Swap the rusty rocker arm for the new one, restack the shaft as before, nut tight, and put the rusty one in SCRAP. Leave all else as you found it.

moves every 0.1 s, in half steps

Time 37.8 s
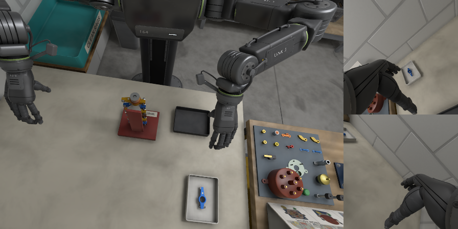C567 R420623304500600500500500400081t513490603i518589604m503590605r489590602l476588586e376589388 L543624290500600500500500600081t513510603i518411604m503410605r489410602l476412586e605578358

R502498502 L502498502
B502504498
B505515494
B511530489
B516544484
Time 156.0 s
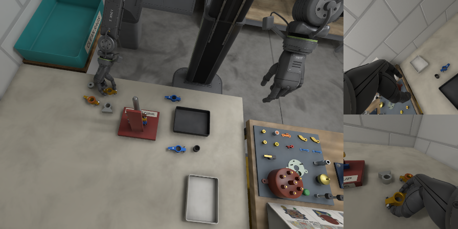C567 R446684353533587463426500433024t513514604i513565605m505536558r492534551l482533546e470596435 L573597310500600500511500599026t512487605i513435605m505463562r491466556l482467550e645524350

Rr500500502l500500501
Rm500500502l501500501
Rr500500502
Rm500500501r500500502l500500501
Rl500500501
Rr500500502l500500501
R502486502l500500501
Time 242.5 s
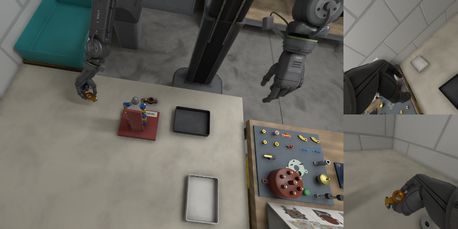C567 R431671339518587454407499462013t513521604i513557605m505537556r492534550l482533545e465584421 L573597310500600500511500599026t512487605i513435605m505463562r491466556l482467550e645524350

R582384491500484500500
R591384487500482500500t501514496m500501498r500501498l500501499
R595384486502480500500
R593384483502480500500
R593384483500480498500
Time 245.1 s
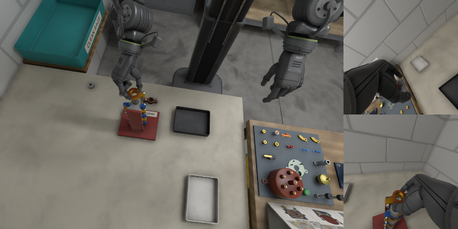C567 R483620315532588465427500432013t513521604i513557605m505538553r491535547l482535542e460567416 L573597310500600500511500599026t512487605i513435605m505463562r491466556l482467550e645524350

R504548502
R502546502
R502540502t501511498i502489498
R504528502t500504499i500496499
R504514502t501499500i500501500
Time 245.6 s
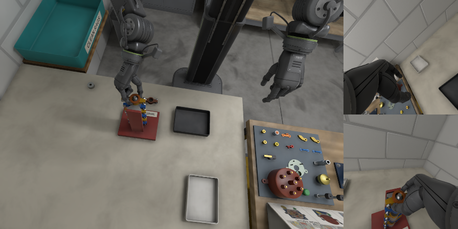C567 R483629315532588465426500433014t512521604i513557605m505538553r491535547l482535542e461570415 L573597310500600500511500599026t512487605i513435605m505463562r491466556l482467550e645524350

Rt501499500
Rt500498500i500502500
Rt500498500i500502500
R502498502t500494500i500506500m500500501r500500501l500500501
Rm500499504r500498503
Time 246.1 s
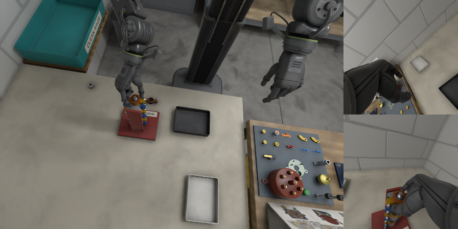C567 R484629315532588465426500433019t512518604i512561605m505538553r491535547l482535543e462571415 L573597310500600500511500599026t512487605i513435605m505463562r491466556l482467550e645524350

Rm500498506r500499505l500499503
Rm500499506r500499503l501497504
Rm500500505r500500502l501498505
Rt500499500r500501503l500500503
Rm500500502l500500502
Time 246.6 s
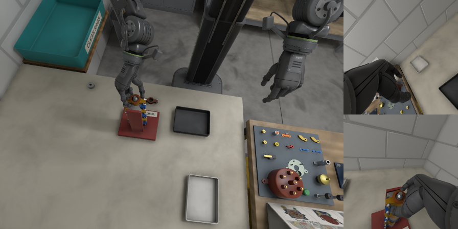C567 R483629315532588465426500433025t512513604i512565605m505537561r491534553l482533548e462571415 L573597310500600500511500599026t512487605i513435605m505463562r491466556l482467550e645524350

Rr500500503
Rm500500501l500500501
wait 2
R494484510500502500500l501500501
R483470519
R461462533
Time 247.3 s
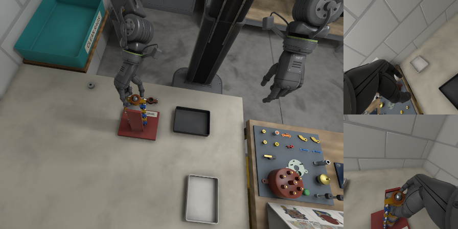C567 R482628316532588465426500433025t512513604i512565605m505537562r491534555l482533550e461569416 L573597310500600500511500599026t512487605i513435605m505463562r491466556l482467550e645524350

R438464540500502500500
R408476539504504494500
R387490532510504488500
R377512533513506484500
R378532543513506482500
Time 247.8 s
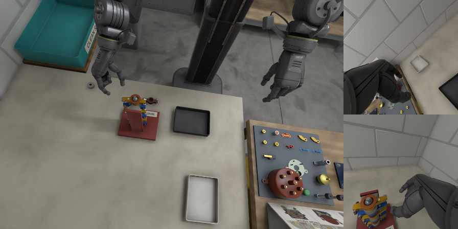C567 R465624322535588468424507435025t512513604i512565605m505537562r491534555l482533550e458563424 L573597310500600500511500599026t512487605i513435605m505463562r491466556l482467550e645524350

R394556558513508484500
R411574571511506486500i500501500
R425586577510506490500
R431592581508506492500
R433594582504508496500
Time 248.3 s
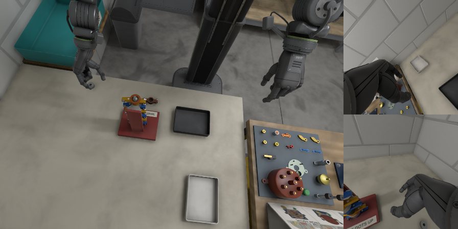C567 R446639335543586473423519439025t512513604i512566605m505537562r491534555l482533550e458563428 L573597310500600500511500599026t512487605i513435605m505463562r491466556l482467550e645524350

R435594582
R435594582498506502500
R437592582494506506500
R439588578492506512500
R441584574489506516500
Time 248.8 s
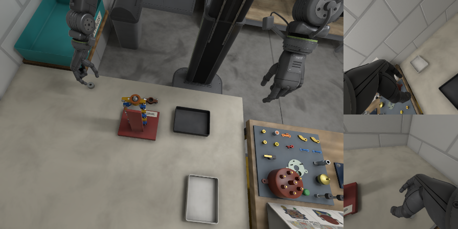C567 R433658351541586470421517442026t512513604i512566605m505537562r491534555l482533550e459568430 L573597310500600500511500599026t512487605i513435605m505463562r491466556l482467550e645524350

R443582572487506518500
R443580574483506519500
R449572574485508517500
R458556564487508516500
R474538547
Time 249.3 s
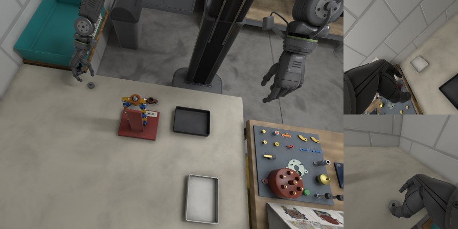C567 R422673363530587460417503444026t512513604i512566605m505537562r491534555l482533550e466588438 L573597310500600500511500599026t512487605i513435605m505463562r491466556l482467550e645524350

R489520526
R498510512
hold
hold
hold
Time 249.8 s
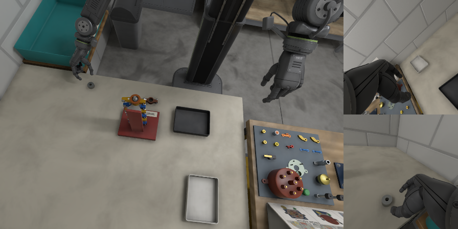C567 R420676367528587459417500445026t512513604i512566605m505537562r491534555l482533550e469593440 L573597310500600500511500599026t512487605i513435605m505463562r491466556l482467550e645524350

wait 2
R504498498
R513502484498498500500
R521508471
R525520465
R521528467
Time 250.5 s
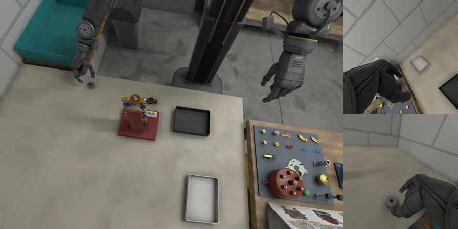C567 R422677363528586458417500444026t512513604i512566605m505537562r491534555l482533550e470595437 L573597310500600500511500599026t512487605i513435605m505463562r491466556l482467550e645524350

R515534479
R510532488
R506524496
hold
hold
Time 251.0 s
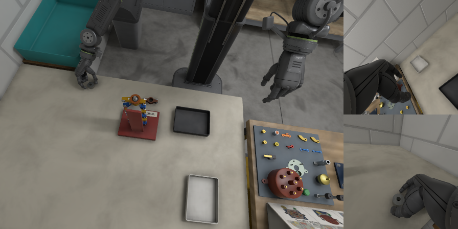C567 R424683360528586458417500444026t512513604i512566605m505537562r491534555l482533550e474601431 L573597310500600500511500599026t512487605i513435605m505463562r491466556l482467550e645524350

Rt500503500i500497500
Rt500508500i500492500
Rt500512500i500488500
Rt500511500i500489500
Rt501500500i501499500
